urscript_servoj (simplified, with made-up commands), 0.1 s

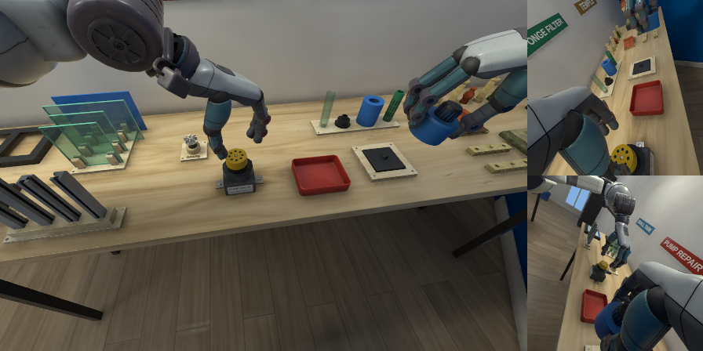R joints 149 80 -102 118 132 -62 -47, 579 -273 1044, 6 19 -98, 17 96 20, 49, tips 22 22 153, 29 93 155, 5 90 155. L joints 147 56 -104 134 82 -54 37, 578 75 982, 0 1 -100, -70 72 1, 61, tips 21 -17 153, 30 -99 155, 6 -99 154. Torso joints 320. Camera 246 4 1266, 65 4 -75, 7 -100 0
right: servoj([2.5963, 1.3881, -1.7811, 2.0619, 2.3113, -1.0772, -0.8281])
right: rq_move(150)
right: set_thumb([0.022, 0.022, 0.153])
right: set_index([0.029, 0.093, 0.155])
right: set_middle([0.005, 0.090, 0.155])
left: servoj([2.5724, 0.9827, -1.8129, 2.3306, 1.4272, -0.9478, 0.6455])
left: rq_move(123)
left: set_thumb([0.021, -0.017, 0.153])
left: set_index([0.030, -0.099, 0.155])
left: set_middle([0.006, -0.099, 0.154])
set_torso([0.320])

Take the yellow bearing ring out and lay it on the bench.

right: servoj([2.5943, 1.4747, -1.7549, 2.0986, 2.1992, -1.0305, -0.6402])
right: rq_move(182)
right: set_thumb([0.026, 0.066, 0.139])
right: set_index([0.029, 0.063, 0.147])
right: set_middle([0.007, 0.074, 0.150])
left: servoj([2.5595, 0.9857, -1.8197, 2.3339, 1.4043, -0.9374, 0.6502])
left: set_thumb([0.022, -0.016, 0.153])
